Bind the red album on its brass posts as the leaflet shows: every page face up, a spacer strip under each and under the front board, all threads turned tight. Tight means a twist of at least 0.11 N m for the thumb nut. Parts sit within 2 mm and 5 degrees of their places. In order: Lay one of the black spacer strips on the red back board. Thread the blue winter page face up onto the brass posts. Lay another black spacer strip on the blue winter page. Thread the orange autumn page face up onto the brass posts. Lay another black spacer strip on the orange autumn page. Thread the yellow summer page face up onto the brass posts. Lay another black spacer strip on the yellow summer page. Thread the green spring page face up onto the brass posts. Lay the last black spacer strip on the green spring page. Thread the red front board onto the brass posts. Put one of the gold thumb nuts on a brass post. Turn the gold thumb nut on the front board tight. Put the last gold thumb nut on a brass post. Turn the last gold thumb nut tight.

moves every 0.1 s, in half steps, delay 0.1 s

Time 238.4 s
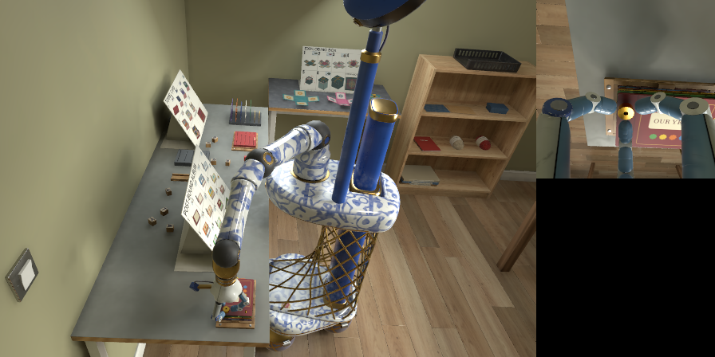C536 R484754427499600499545501589025t500479633i518510633m482510633e505668503

R502504501t500505500i495497500m505497500
R499502502500502500500t500499500i499500500m505497500
R500502500500506500500t500500498i498499498m502499498
R500504500500518500500t500504497i494497495m506497495
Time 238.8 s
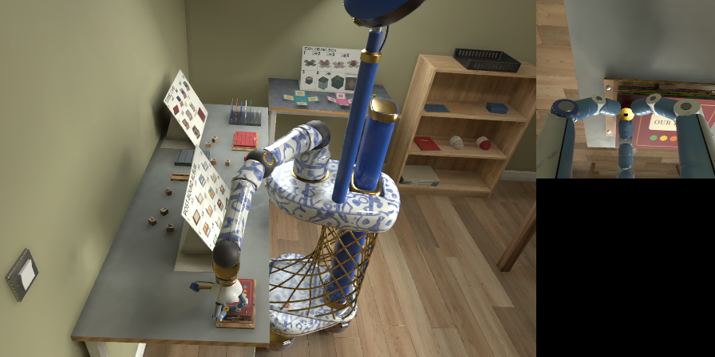C536 R484755427499600499545501589016t500484633i514508633m486508634e505669503

R500502500500544500500t500508495i490494493m509495492
R500500500500572500500e502498501
R500500500501592503500i489495494m510493493
R500500500501604503500
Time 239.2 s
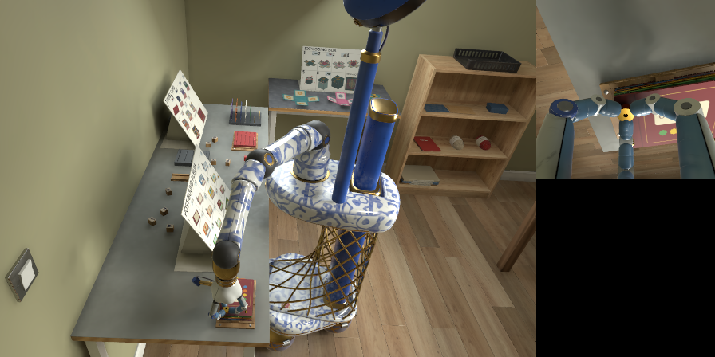C536 R484755427499600499572501570014t500485632i514507632m488508632e505669503

R500500500500608500500
R500500500500610500500m509493493
R500500500500610500500
R500500500500610500500e503498497
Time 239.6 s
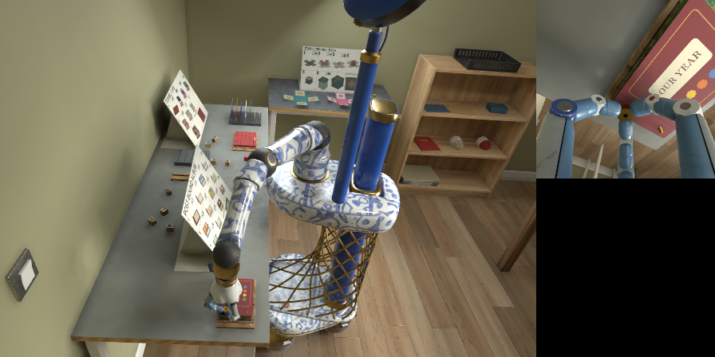C536 R484755428499600500600501497014t500485632i514507632m487508632e507667502

R500500500502610501500
R500500500502612501500
R500500500499610502500
R499500502499608502500
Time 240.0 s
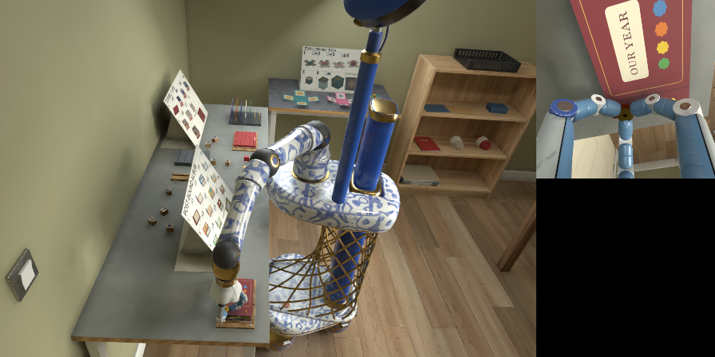C536 R484755427499600500564501423014t500485632i513507632m487507632e509666501

R499500502500608500500
R500500500500610500500
R500500500500608500500
R500500500500610500500
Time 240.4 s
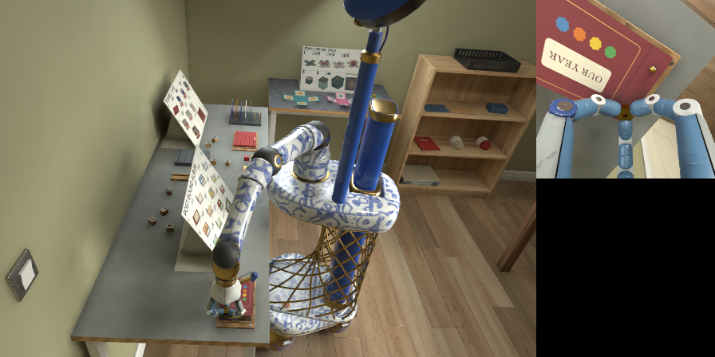C536 R484755427499600500488499401014t500485632i513507632m487507632e511665499

R499500502502610501500
R501500503502610501500
R502500501499610502500e506492496
R500500500499608502500
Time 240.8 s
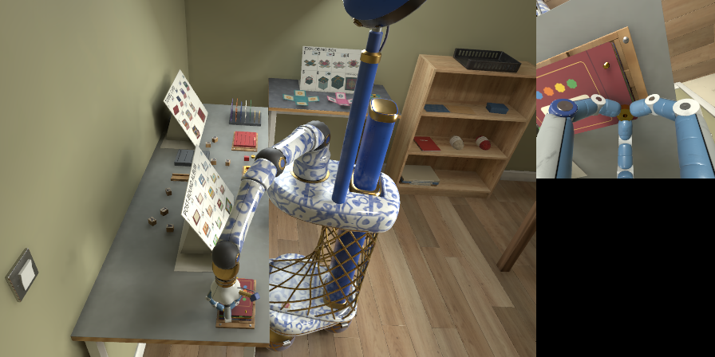C536 R484755428499600500418500443014t500485632i513507632m487507632e513664498

R500500500500608500500
R500500500500608500500
R500500500500610500500
R502500501502610501500
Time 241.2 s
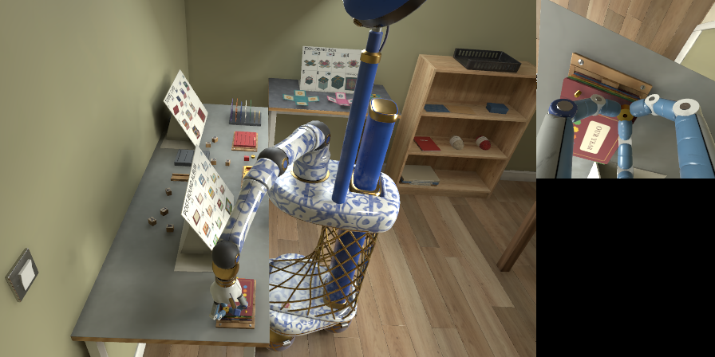C536 R484755428500600499402500522014t500485632i513507632m487507632e515663497

R502500501501610503500
R500500500501610503500
R500500500500608500500
R500500500500604500500
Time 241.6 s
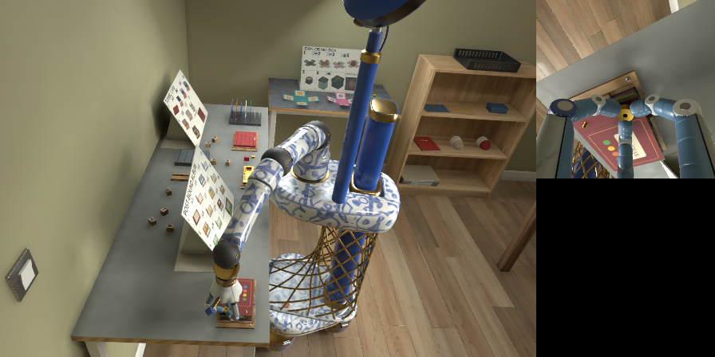C536 R484755428499600500450500587014t500485632i513507632m487507632e518662495

R500500500501592503500
R500500500501570503500t500504498i494497497m506496496
R500500500500536500500t500501500i499499500m501499500
Rt500499500i501500500m499500500
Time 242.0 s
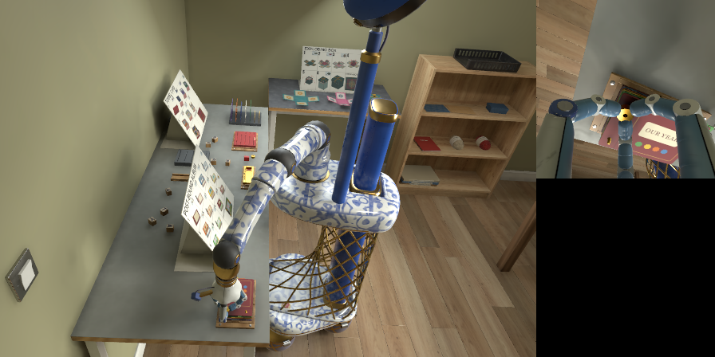C536 R484755428499600500516501599014t500485632i513507632m487507632e521662494

Rt500498500i501501500m499501500
Rt500498499i501501499m498501499
Rt500497500i502502500
Rt500493500i506504500m493504500
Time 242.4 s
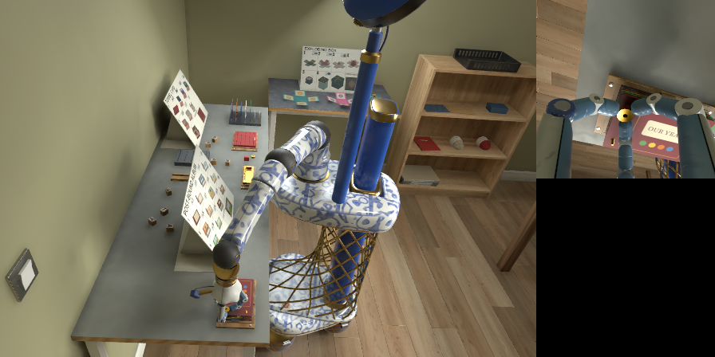C536 R484755428499600500521501598019t500482632i515508632m485509632e521662494

Rm494503500
hold
hold
R500498500500498500500
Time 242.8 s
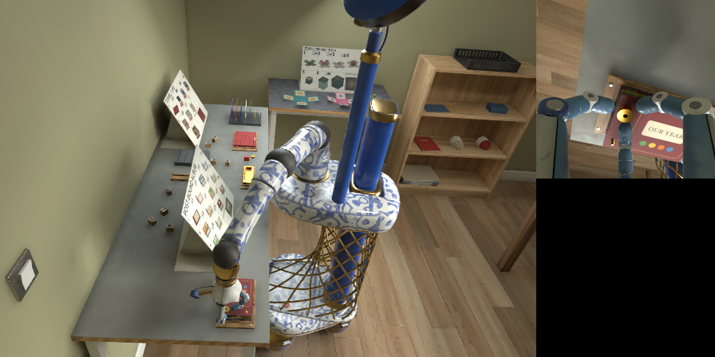C536 R484755428499600500521501598031t500476632i520512632m479511632e521662494

R500496500500490500500
R500494500500476500500
R499494502500456500500
R499496502500440500500
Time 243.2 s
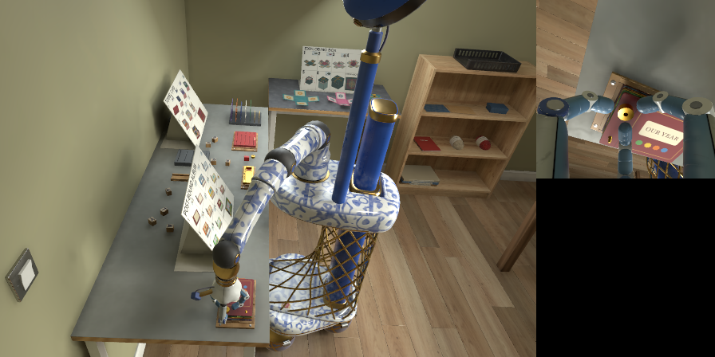C536 R484755428499600500507500600032t500475632i521512632m479512632e520662494

R502498501500432500500
R500500500500422500500e483502508
R500500500498408499500
R499500502499398497500
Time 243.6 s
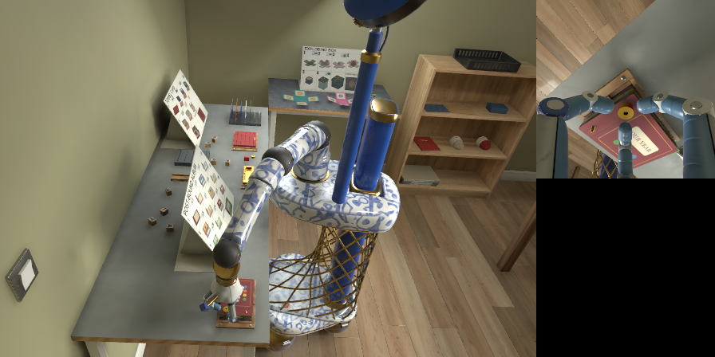C536 R484754428499600500453500588032t500475632i521512632m479512632e518661496

R500498500501394498500
R500498500500394500500
R499498502500394500500
R499498502500392500500
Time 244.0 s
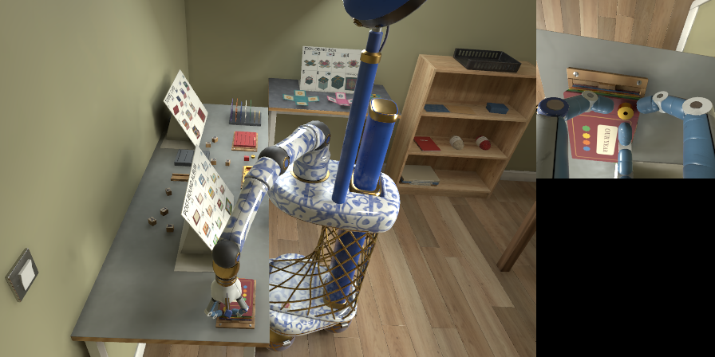C536 R484754428499600500404499528032t500475632i521512632m479512632e515662497

R500500500501392498500
R500500500499394497500
R500500500498394499500
R499500502500392500500
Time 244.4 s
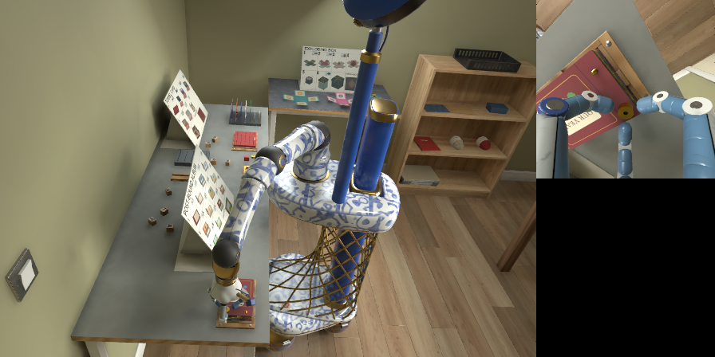C536 R484754428499600499414499449032t500475632i521512632m479512632e513663498

R500500500501392498500
R500500500501394498500
R500498500500394500500
R500498500500394500500
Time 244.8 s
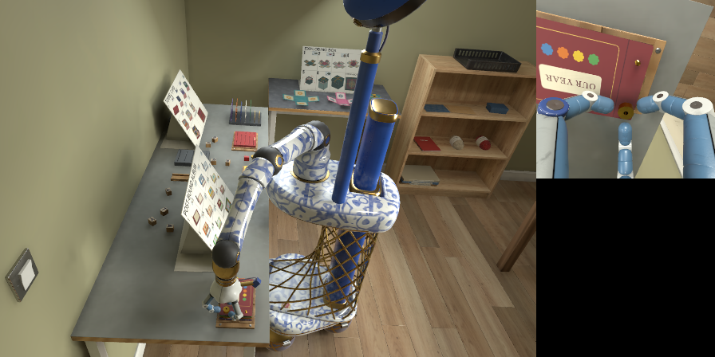C536 R484754428500600500468500405032t500475632i521512632m479512632e511664499

R500500500500392500500
R500500500501394498500
R500500500501394498500
R500500500498392499500
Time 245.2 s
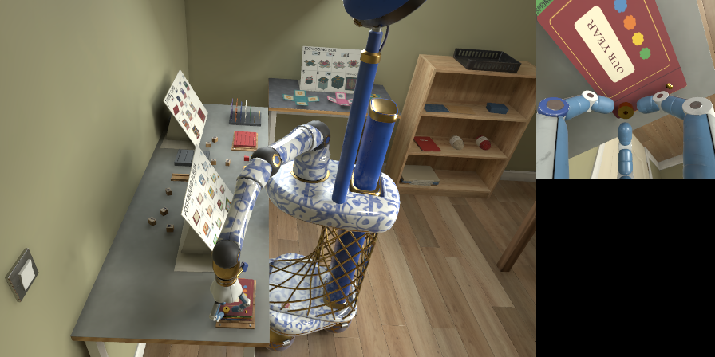C536 R484754428499600500556501417032t500475632i521512632m479512632e509665500

R502498501498394499500e483506508
R502498501500394500500
R499500502500394500500
R500500500501394498500
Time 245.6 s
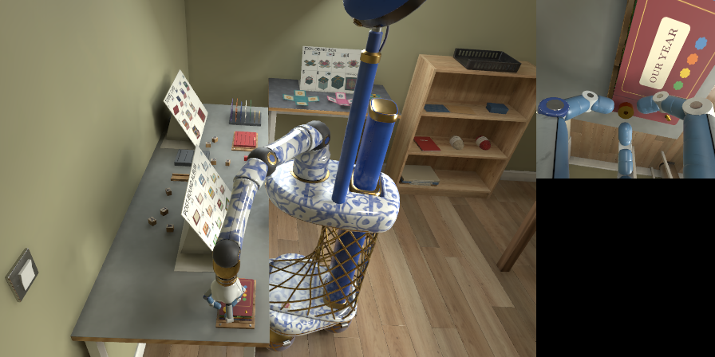C536 R484754427499600500599501484032t500476632i521512632m479512632e507666502

R500498500501394498500
R500498500500398500500t500501500
R500500500498410499500t500503499i496498498m503499498
R500500500498432499500t500501500i499500500m500501500
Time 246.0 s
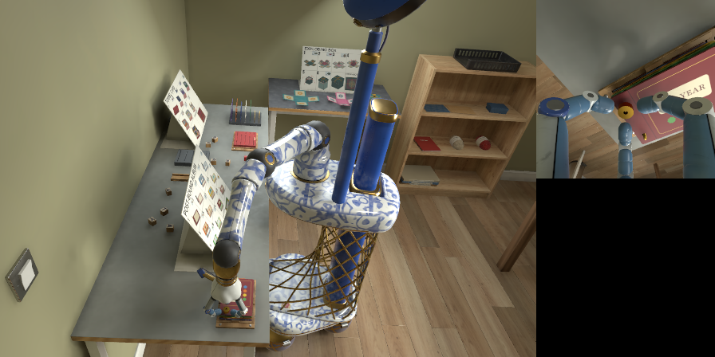C536 R484754427499600500582501557032t500476632i521512632m479512632e506668502

R500500500500466500500t500502500i497498499m503499499
Rt500505498i494497497m506497497
R502500501500500500500t500506497i492495495m508495496
Rt500499501i502501502m499501502
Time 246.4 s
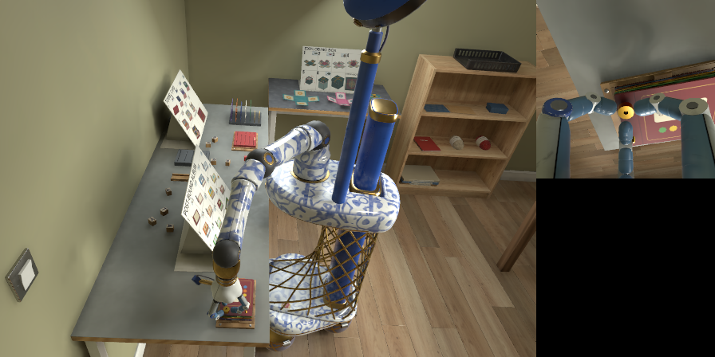C536 R484754427499600500567501575022t500480631i516509630m483510630e505668503

Rt500496503
hold
Rt500503501i497498501m503498501
R500504500t500506500i496498500
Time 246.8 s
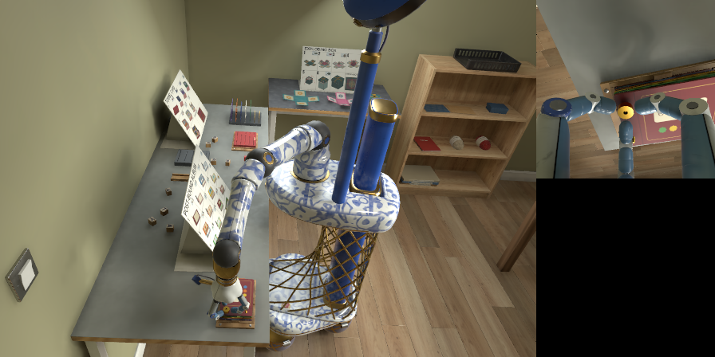C536 R484754427499600500567501574027t500478633i518511633m482511632e505668503

R500506500t500506500i495497500
R502506501t500505500i496498500m504497500
R502504501500502500500t500499500i499500500m504498500
R502504501500506500500t500500499i498499499m501499499
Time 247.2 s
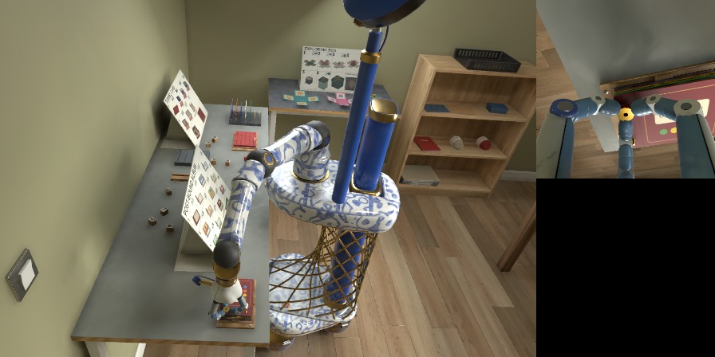C536 R484755427499600499567501574016t500484633i514508633m486508633e505669503

R500504500500514500500t500506496i491495494m507496495
R499502502500534500500t500511493i485492489m513493490
R500500500500554500500t500513491i483490486m516491487
R500500500500570500500t500512492i484491487m515491488
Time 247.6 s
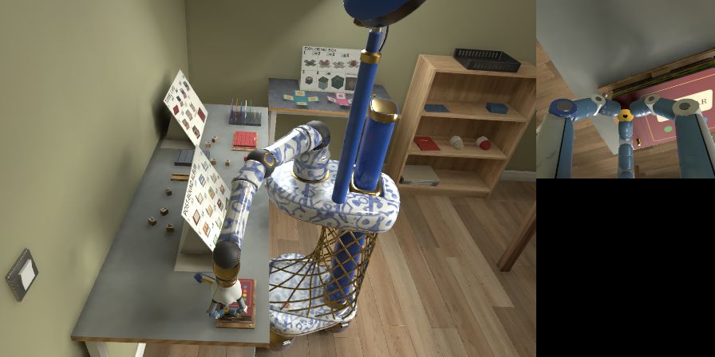C536 R484756428499600500580501560013t500485632i513506632m487508631e505669503

R500498500499578502500
R500498500501580503500t500511493i483493488
R500498500502582501500m515490488
R500498500500580500500e503498499
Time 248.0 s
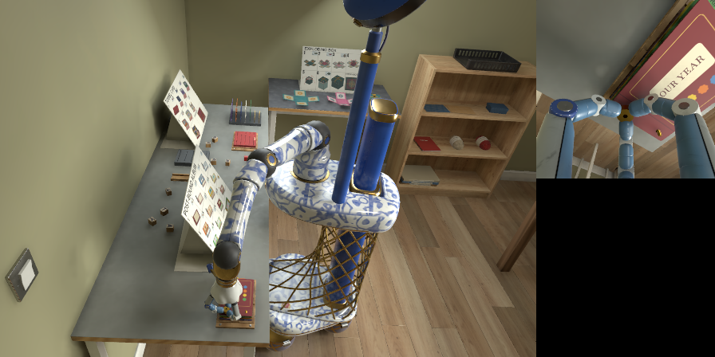C536 R484756427499600500599501513013t500485631i513506632m488508631e507667502

R500498500500582500500
R499500502502580501500
R500500500501580503500
R502498501499582502500
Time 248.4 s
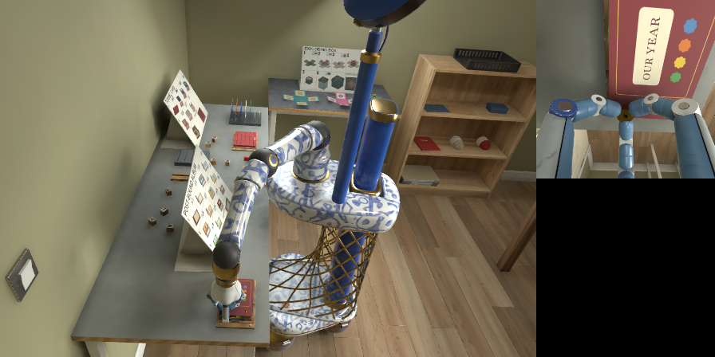C536 R484756427499600500585501447013t500485631i513506632m487508631e508667501

R502498501500582500500
R499498502502580501500
R500498500502580501500
R500498500500576500500
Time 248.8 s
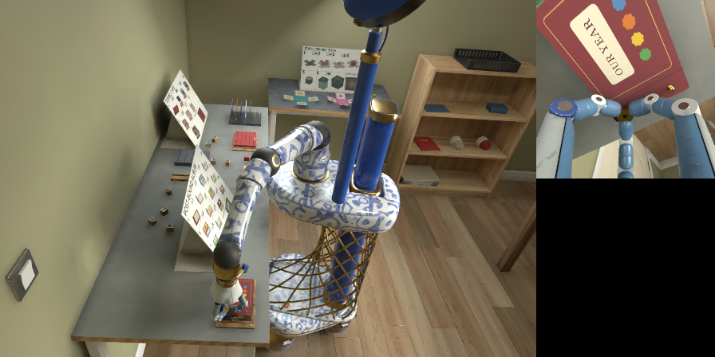C536 R484756428499600500539500408013t500485632i513506632m487508631e509665500

R500500500500568500500
R501498503500562500500
R502498501500554500500i483494488m514489488
R502500501500550500500e500500500
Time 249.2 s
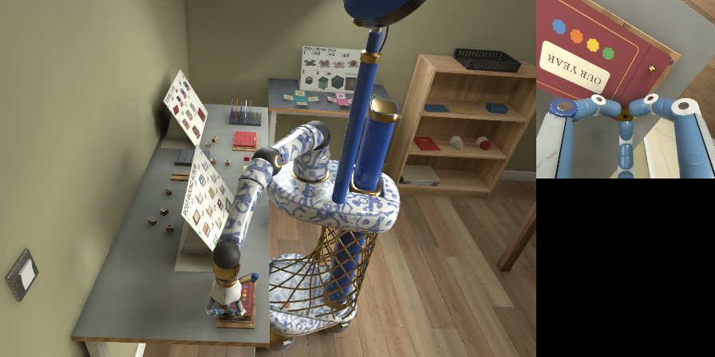C536 R484756428499600500489499401013t500485632i513506632m487508631e511665500

R499500502500550500500
R499498502500550500500
R502498501500548500500
R502498501500550500500
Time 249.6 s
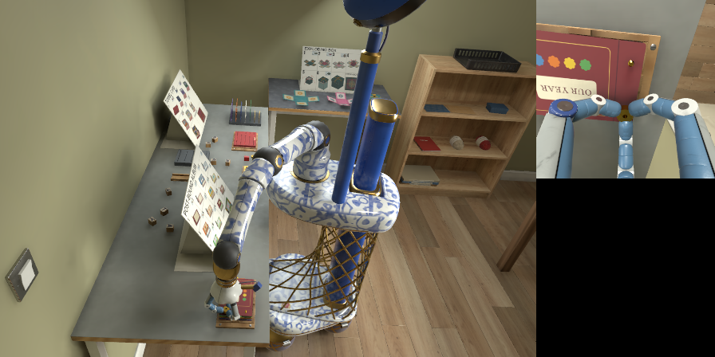C536 R484756428499600500454499411013t500485632i513506632m487508631e511664499

R499498502500550500500
R500498500500550500500
R502500501500548500500
R502500501500548500500i483495488m514488487
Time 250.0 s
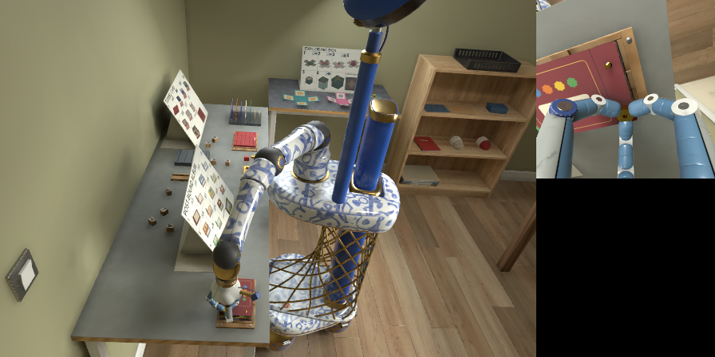C536 R484756428499600500424499435013t500485632i513506632m487508631e512664499

R500498500500550500500
R500498500500550500500
R502498501500550500500
R502498501500550500500
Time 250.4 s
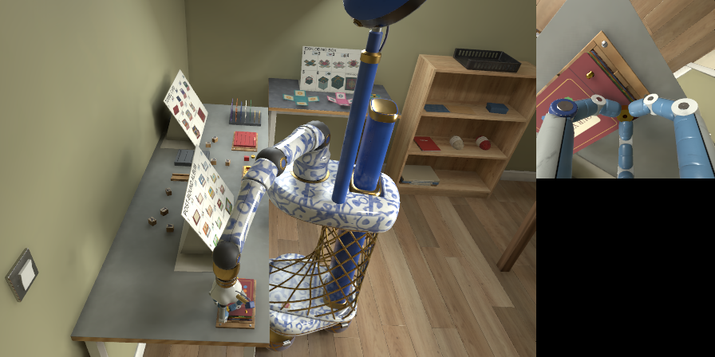C536 R484756428499600500406499467013t500485632i513506631m487508631e514664498

R502500501498550499500
R502500501498550499500
R501498503500548500500
R499498502500550500500i482497488m513486487
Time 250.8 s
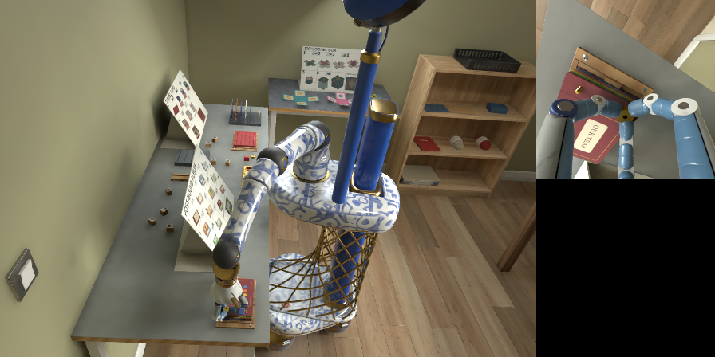C536 R484756428499600499400499499012t500486631i513505631m488508631e515663497

R499500502500550500500
R502500501500550500500
R502500501502550501500
R502498501500550500500
